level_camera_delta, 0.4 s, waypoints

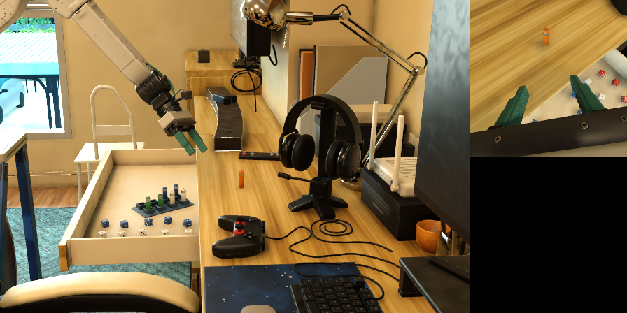R -108 451 1506, 58 72 -39, -40 -16 -90, 65. Camera 651, 0 30 95, 100 0 0

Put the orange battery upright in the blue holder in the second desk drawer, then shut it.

R578505438515501486495
